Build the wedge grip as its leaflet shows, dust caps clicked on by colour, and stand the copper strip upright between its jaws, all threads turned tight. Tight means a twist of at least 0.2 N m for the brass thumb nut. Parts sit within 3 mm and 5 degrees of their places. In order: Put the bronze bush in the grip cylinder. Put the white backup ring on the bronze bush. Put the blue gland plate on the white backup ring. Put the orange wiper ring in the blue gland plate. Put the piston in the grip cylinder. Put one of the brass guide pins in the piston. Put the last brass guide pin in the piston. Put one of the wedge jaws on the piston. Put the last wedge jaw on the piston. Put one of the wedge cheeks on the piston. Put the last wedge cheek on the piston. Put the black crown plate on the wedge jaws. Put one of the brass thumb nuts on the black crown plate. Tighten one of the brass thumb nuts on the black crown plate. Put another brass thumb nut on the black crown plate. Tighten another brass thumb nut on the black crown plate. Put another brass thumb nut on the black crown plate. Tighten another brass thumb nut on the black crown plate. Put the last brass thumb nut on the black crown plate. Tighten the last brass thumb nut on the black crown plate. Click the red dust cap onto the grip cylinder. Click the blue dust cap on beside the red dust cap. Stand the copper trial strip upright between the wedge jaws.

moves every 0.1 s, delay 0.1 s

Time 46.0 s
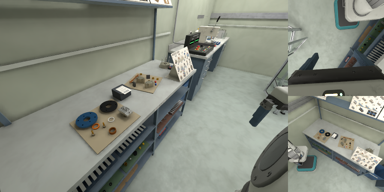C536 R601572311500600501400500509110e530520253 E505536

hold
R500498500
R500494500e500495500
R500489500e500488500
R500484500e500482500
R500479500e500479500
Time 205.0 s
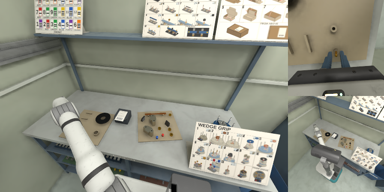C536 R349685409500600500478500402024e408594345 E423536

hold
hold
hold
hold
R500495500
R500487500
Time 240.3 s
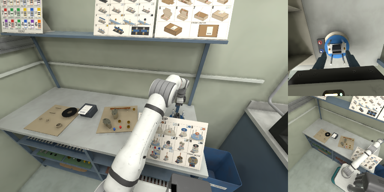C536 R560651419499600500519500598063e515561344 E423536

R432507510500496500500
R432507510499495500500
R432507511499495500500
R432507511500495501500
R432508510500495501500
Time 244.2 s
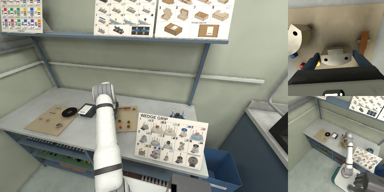C536 R432684439500600500489500599102e451577362 E423536

hold
hold
hold
hold
hold
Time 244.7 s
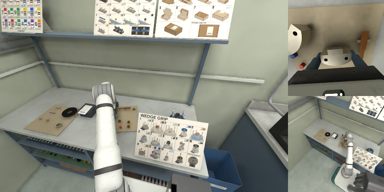C536 R432684439500600500489500599084e451577362 E423536

R500495500
R500488500
R500471500
R500450500
R502433500
R504428500
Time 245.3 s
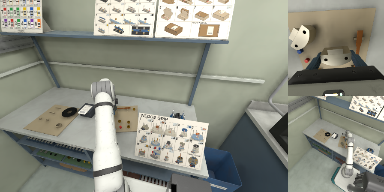C536 R432672438500600499489501599084e452572359 E423536

R515434499501501500500
R534447495501502500500
R552464491500503500500
R562480490500504500500
R565491489500505500500
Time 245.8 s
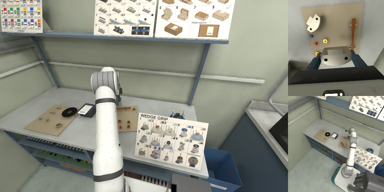C536 R447647436500600500492500600084e459557351 E423536

R566494489500505500500
R566494489500504500500
R566494489500504500500
R565495489500504500500
R565494489500504500500
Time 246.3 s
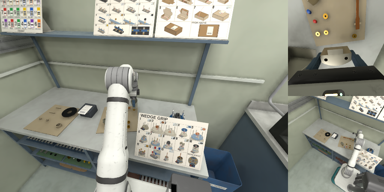C536 R482646431500600500500500600084e476550346 E423536

R566494489500504499500
R566494489500504499500
R565494489500504500500
R565495489500504500500
R565495489500505500500
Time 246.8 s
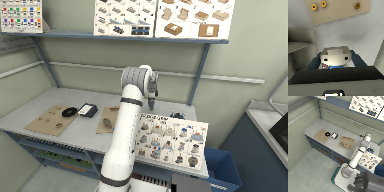C536 R516645425500600500508500600084e492550344 E423536

R565495489500505499500
R565494489500504499500
R565495489500504500500
R565494490500504500500
R564495489500504500500
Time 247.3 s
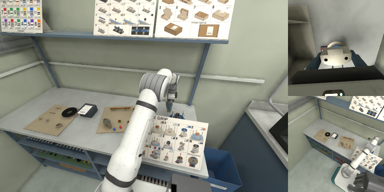C536 R551645420499600499516501599084e508555343 E423536

R559496490501504499500
R551498491501504499500
R537502494500503499500
R521507497
R508508499
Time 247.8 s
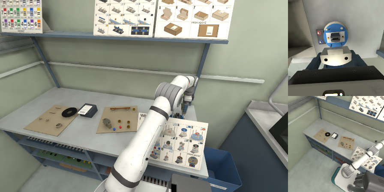C536 R578647416500600500522500598084e524567343 E423536

hold
R499496499
hold
hold
hold
hold
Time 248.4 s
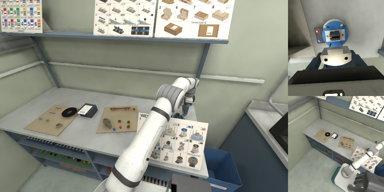C536 R578649416500600500522500598084e524568343 E423536

R498495499
hold
R498494499
hold
hold
R499499499
